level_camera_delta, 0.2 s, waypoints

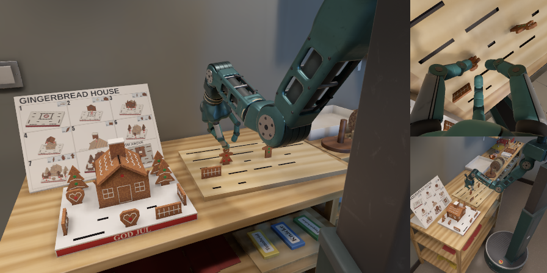R 65 346 855, 33 94 11, 71 -17 -68, 28, tips 0 -23 153, 19 11 153, -19 11 153. Base. Camera 448, -1 36 93, 100 2 0

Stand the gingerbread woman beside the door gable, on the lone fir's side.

R500515500500500500490t500505500i496497500m504497500 B500500500
